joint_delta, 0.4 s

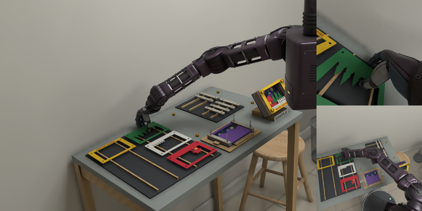R joints 72 31 -100 50 47 -51 90, 659 -298 20, 8 5 -100, 70 -71 2, 52, tips 13 7 105, 18 72 106, 3 72 105, -10 72 103, -23 74 92. Torso joints 684. Base. Camera 365 1225 834, 13 -90 -42, -99 -9 -11

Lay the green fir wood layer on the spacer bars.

R500500500500500500500486t500507500i500492500m500491500r500491500l500493500 B500500500
